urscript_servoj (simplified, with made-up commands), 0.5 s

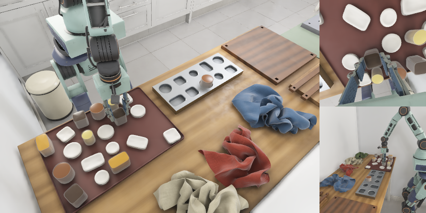R joints -2 30 -15 122 15 30 -17, 424 -82 54, -1 0 -100, -13 -99 0, 44. Torso joints 400. Base. Camera 868 -256 669, -48 40 -78, 62 79 2
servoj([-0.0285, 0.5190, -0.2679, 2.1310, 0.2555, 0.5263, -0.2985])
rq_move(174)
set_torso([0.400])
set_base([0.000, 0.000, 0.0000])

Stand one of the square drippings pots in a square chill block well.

servoj([-0.1341, 0.3898, -0.3119, 2.1155, 0.1859, 0.6650, -0.1815])
rq_move(191)
